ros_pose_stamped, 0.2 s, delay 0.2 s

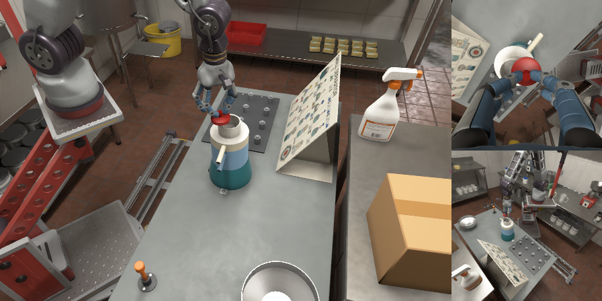R 515 -342 1080, 0 -1 -100, -99 16 0, 9, tips 18 -12 147, 18 12 147, -18 34 147, -18 -33 147. Base. Camera 153 -955 1625, 37 60 -71, 83 -55 -3
pose: {position: {x: 0.5146, y: -0.3424, z: 1.0804}, orientation: {x: 0.647, y: -0.763, z: 0.002, w: 0.004}}
gripper: {position: 0.0087}
thumb: {thumb_x: 0.0180, thumb_y: -0.0123, thumb_z: 0.1466}
index: {index_x: 0.0184, index_y: 0.0124, index_z: 0.1472}
middle: {middle_x: -0.0184, middle_y: 0.0336, middle_z: 0.1465}
ring: {ring_x: -0.0184, ring_y: -0.0334, ring_z: 0.1470}
base: {forward: 0.0000, left: 0.0000, turn_left: 0.000}

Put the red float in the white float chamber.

pose: {position: {x: 0.5515, y: -0.3329, z: 1.0651}, orientation: {x: 0.657, y: -0.754, z: 0.003, w: 0.000}}
gripper: {position: 0.0000}
thumb: {thumb_x: 0.0182, thumb_y: -0.0035, thumb_z: 0.1431}
index: {index_x: 0.0184, index_y: 0.0007, index_z: 0.1424}
middle: {middle_x: -0.0184, middle_y: 0.0337, middle_z: 0.1464}
ring: {ring_x: -0.0184, ring_y: -0.0338, ring_z: 0.1470}
base: {forward: -0.0001, left: 0.0000, turn_left: 0.000}
